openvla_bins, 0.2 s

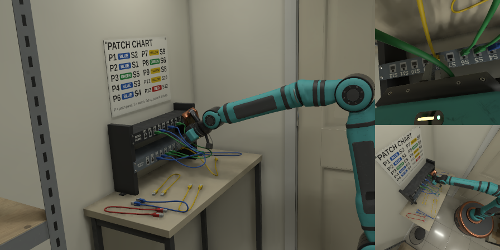R -29 92 1706, -64 55 54, -50 23 -83, 13. Camera 599, -6 -97 -23

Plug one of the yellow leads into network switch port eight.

128 128 128 127 128 128 53
